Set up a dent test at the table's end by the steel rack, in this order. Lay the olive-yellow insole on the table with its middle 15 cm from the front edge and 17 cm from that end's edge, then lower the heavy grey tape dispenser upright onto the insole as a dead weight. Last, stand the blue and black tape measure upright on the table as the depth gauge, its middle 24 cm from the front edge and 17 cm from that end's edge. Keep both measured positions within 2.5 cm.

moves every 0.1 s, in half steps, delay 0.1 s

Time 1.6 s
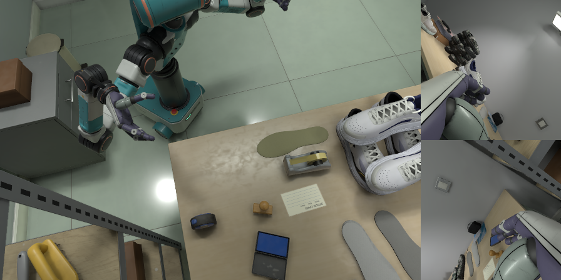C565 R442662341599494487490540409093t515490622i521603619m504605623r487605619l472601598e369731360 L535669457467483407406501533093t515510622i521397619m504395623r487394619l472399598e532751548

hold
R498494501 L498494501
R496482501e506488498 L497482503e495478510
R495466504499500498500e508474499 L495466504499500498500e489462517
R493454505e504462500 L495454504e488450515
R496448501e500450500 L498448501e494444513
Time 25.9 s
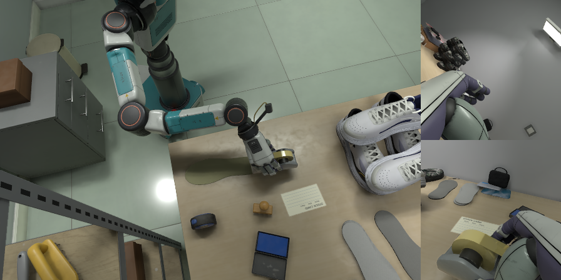C565 R529716327551586499515490402052t515512623i521580623m504578623r487577619l472579607e418690354 L536636458467482407406501534093t515510622i521397619m504395623r487394619l472398598e523715554

R403494497e403490486
R403496497e404488493
R402494495e403484497
R403496497e405482503
R409496497e409478508
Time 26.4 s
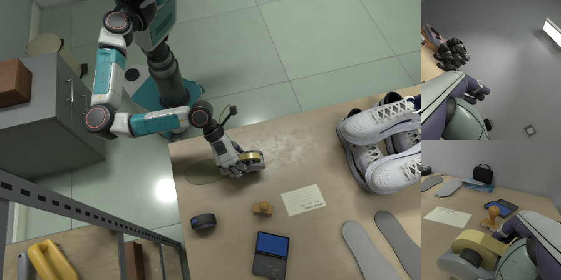C565 R503717326551586500515491402052t515512623i521580623m504578623r487577619l472579607e392687353 L536637457467483407406500533093t515510622i521397619m504395623r487394619l472398598e523715554

R418496498e417476511
R442508498e442482511
R466524500
R487528500
R496524500
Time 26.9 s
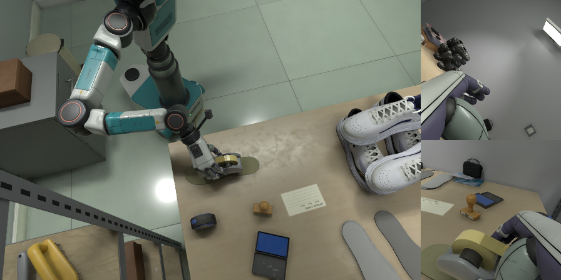C565 R489721326551586500516491402052t515512623i521580623m504578623r487577619l472580607e378684355 L536636458467483407406501533093t515510622i521397619m504395623r487394619l472398598e523715554

R498518501t500547480r501491499l499498501
R498514501t499538488i500485499m500486497r501493499
R498506501t499514498i500495500m500495499r500498500l500499500
Rt500499500i500500501m500501500r499500500l501499500
Rr500501500l501500500
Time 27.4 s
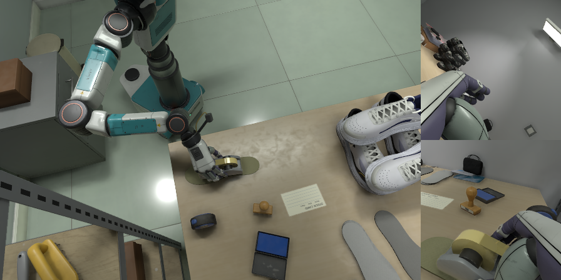C565 R489725326550586500516491402055t516510623i521581624m503579623r487578619l472581607e378685355 L535636458467483407406501533093t515510622i521397619m504395623r487394619l472398598e523715554

Rt499500500i500501500m500501500r500501500l500501500
Rt499500500m500501500r500502500l500502499
Rt499499499i500501500m500503500r500503500l500503499
Rt499496499i500507499m500506500r500506500l501506498
Rt500494499i500513498m500509500r500509500l500508497
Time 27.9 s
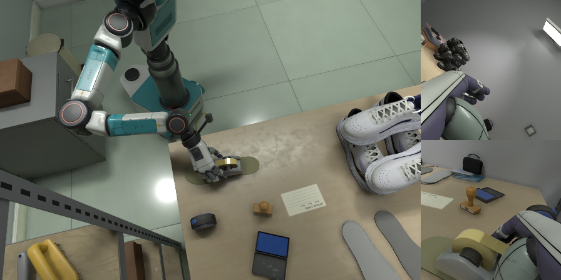C565 R489725326550586500516491402061t515508623i521586623m504582623r487582619l473584606e378685355 L535636458467482407406501533093t515510622i521397619m504395623r487394619l472398598e523715554

Rt500493499i501518496m500510500r500511500l500508497
Ri500511497m500508499r500509500l499507498
Rt500499500i500504499m501504500l500502499
R498498501i500498501l500501500
R498486501
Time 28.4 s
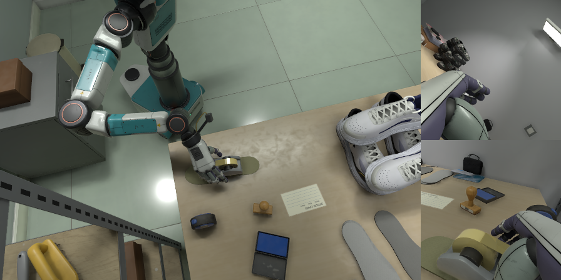C565 R489725326550586500516491402080t515502622i521600620m504593623r487593619l472592603e378685355 L535636458467482407406501533093t515510622i521397619m504395623r487394619l472398598e523715554

R500468500i500497501
R500446500
R499430498i500497501
R495422487
R489426470501498497500t500501500m500499500r500498500l500499501
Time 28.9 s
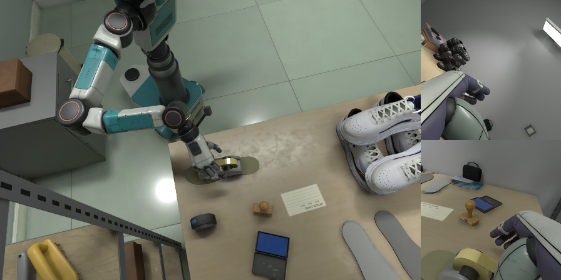C565 R489712325550586500516491402077t515502622i521596621m504593623r487593619l472593603e378683355 L535636458467482407406501533093t515510622i521397619m504395623r487394619l472398598e523715554

R478454440502496495500t500504500i500496501m500496500r500495500l500496502
R471484415502494493500i500494502
R467500404503494490500t500504500i500491502m500496500r500495500l500496501
R464506402503496490500t500503500i500495501m500495500r500495500l500496501
R464506402503496490500i500495501
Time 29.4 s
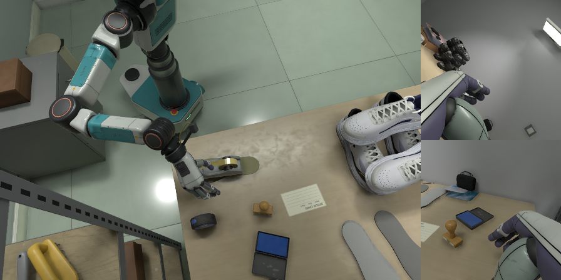C565 R481705303556583505520492402066t515507622i521587623m504588623r487587619l473587605e374680356 L535636458467482407406501533093t515510622i521397619m504395623r487394619l472398598e523715554

R467506404504496492500t500502500i500497500m500496500l500501500e508496497
R471506415502496493500t500503500i500497500
R476502430500496494500t500503500l500501500
R482504451500498496500t500509499i500498500m500497499l500498501
R488502468t499500500i500501500m499500500l500499500
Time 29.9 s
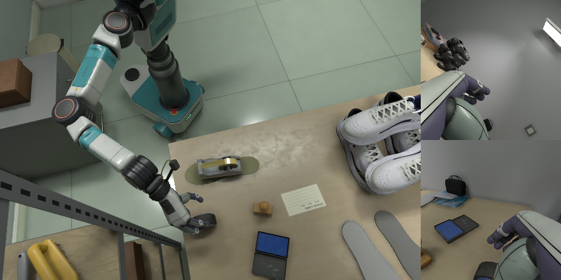C565 R474706282561579509523494403057t515512622i521584623m504583623r487585619l472587605e377680355 L535636458467483407406501533093t515510622i521397619m504395623r487394619l472398598e523715554

R494500485t500504500i500498500m500499500l500498501
Rt500497500i500501500m500501500
hold
Ri500501500
hold
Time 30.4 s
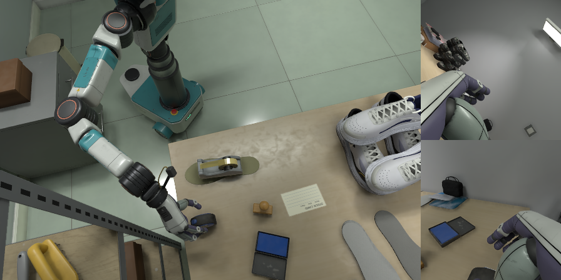C565 R474706280561579509523493403058t515511622i521584623m504584623r487585619l472585605e378681355 L535636458467482407406501533093t515510622i521397619m504395623r487394619l472398598e523715554

hold
hold
R500500500
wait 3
R498512501t500503500i500498500m500498500r500497500l500498501
R497528499t500502500i500501500m500499500
R497544499t500509499i500497500m500497500
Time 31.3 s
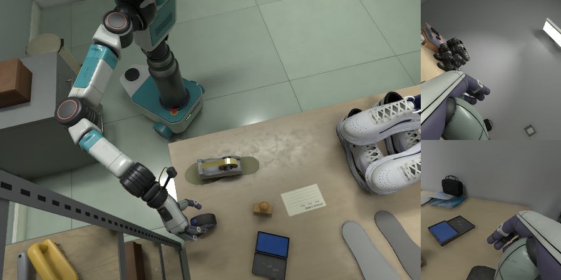C565 R474709279561579509523493403055t515513622i521583623m504582623r487583619l472584606e378681355 L535636458467482407406501533093t515510622i521397619m504395623r487394619l472398598e523715554

R500554500t500501500i500499500m500499500
R498548501t500501500i500499500
R500542500t501507499i500496500m500497499r500496500l500496501
R497532499t500499500i500499500m500497500r500497500l500497501
R496524500t500501500i500497500m500496500r500496500l500496501
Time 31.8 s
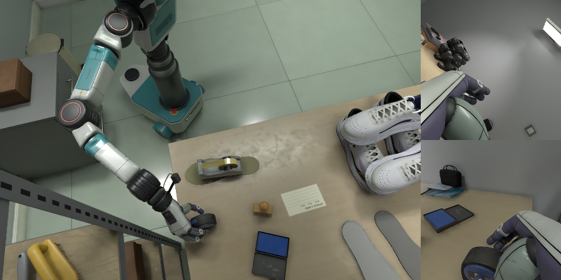C565 R474722279561579509523493403045t516520621i521580623m504579622r487579620l472581607e378684355 L535636458467482407406501533093t515510622i521397619m504395623r487394619l472398598e523715554

R498512501t499499501i500497500
hold
hold
R503498501t500502500m500498500r500498500l500498500 L499498503
Rt501510498i500495500m500495500r500494500l500495501
Rt500502500m500498500r500497500l500498500
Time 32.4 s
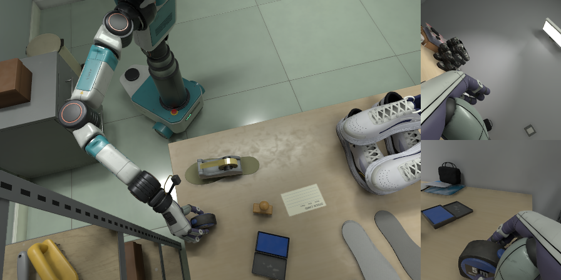C565 R474724279561579509523493403044t515519622i521577623m504577623r487577620l473578607e378685355 L535636458467482407406501533093t515510622i521397619m504395623r487394619l472398598e523715554

R498498501t500503500i500493500m500496500r500495500l500496500
Rt500497501i500493500m500496501r500495500l500494500
Ri500493500m500496500r500495500
Ri500493499m500495500r500495500l500493500
Ri500492499m500494500r500495500l500494500
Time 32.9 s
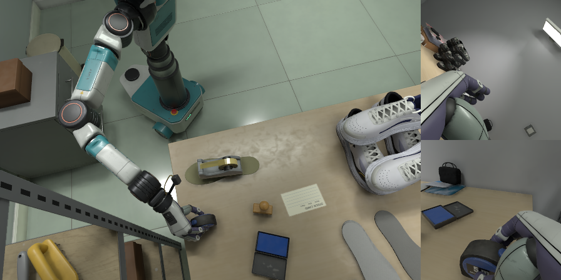C565 R474724279561579509523493403033t515521622i521568623m504570623r487569620l472570608e378685355 L535636458467482407406501533093t515510622i521397619m504395623r487394619l472398598e523715554

Ri500498500r500495500l500494500
Rm500495500r500495500l500496500
Rm500494500r500495500l500496500
Rm500494500r500495500l500497500
Rt500504500i500499500m500499500r500495500l500496500
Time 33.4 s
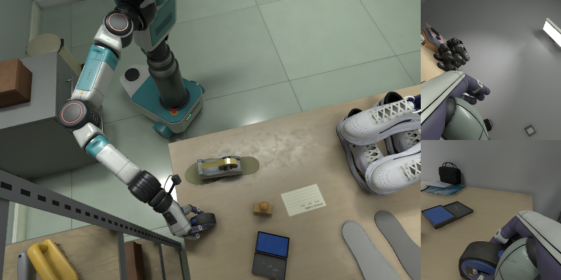C565 R474724279561579509523493403029t515520622i521564623m504562623r487561620l472562608e378685355 L535636458467482407406501533093t515510622i521397619m504395623r487394619l472398598e523715554

Rt500514497i500494499m500499499r500497500
Rt501523494i500489498m500497498
R500500500t502527491i499487497m500494497r501496499
Rr501495498
Rt501527491i499487496m500492497l500498500
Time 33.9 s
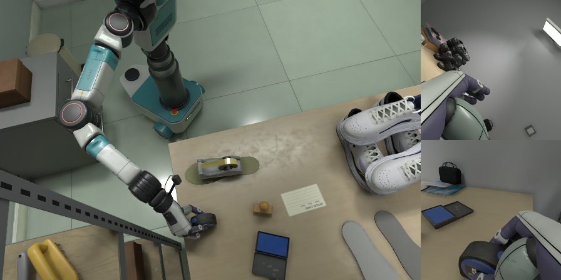C565 R473724279561579509523493403024t516522622i521562623m504561623r487559620l472559608e378685355 L535636458467482407406501534093t515510622i521397619m504395623r487394619l472398598e523715554

R500498500 L500500500
R503490501 L501500502
R503480501
R503464501
R500454500
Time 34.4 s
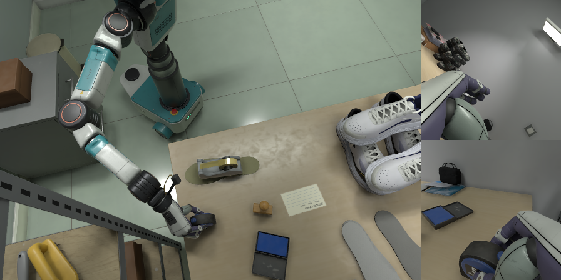C565 R474722280561579509523493403024t516522622i520562623m504561623r487559620l472557608e378684355 L535636458467482407406501533093t515510622i521397619m504395623r487394619l472398598e523715554

R497460499
R494472500
R496484501
Rt500526491
L500500500
